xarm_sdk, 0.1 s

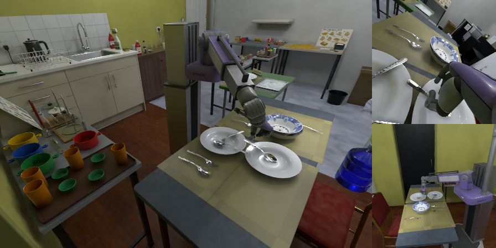R 435 -391 68, -6 -3 -100, 44 90 -5, 5, tips 18 31 104, 18 66 105, 6 36 87, -9 31 78, -18 32 70. Base. Camera 482 -1178 609, -41 74 -53, 88 47 -3
arm.set_servo_cartesian([434.9, -391.2, 68.3, -177.1, -2.4, 153.8])
arm.set_gripper_position(50)
arm.move_thumb(18.1, 30.5, 104.4)
arm.move_index(18.0, 65.7, 104.9)
arm.move_middle(6.2, 36.3, 86.9)
arm.move_ring(-8.9, 31.2, 78.2)
arm.move_little(-18.4, 32.1, 69.8)
base.move(0.0, 0.0, 0.0)

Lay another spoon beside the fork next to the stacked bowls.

arm.set_servo_cartesian([430.1, -389.8, 62.2, -177.1, -2.4, 153.6])
arm.set_gripper_position(49)
arm.move_thumb(18.0, 29.8, 104.7)
arm.move_index(17.9, 65.7, 104.9)
arm.move_middle(6.1, 36.3, 87.1)
arm.move_ring(-9.0, 31.0, 77.7)
arm.move_little(-18.1, 32.4, 70.4)
base.move(0.2, -0.1, 0.0)
